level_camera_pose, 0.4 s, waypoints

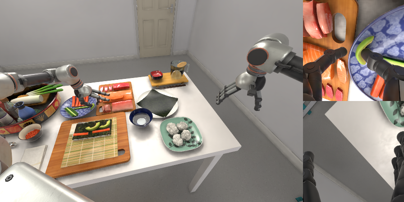R 365 397 420, 0 100 0, -93 0 38, 126, tips 0 -75 145, 23 74 147, 0 74 147, -23 74 147. L -355 582 606, 26 96 6, -93 27 -23, 22, tips 0 21 144, 23 -98 134, 0 -18 146, -23 -101 131. Camera 622, 0 68 74, 100 0 0
R591599355500600500407500538126t500500500i500500500m500500500r500500500 L411646401526596506407527477022t500500500i500500500m500500500r500500500

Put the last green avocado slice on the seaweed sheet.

L413645402524597505406525477019t500500501i500495495m500502500r500499498
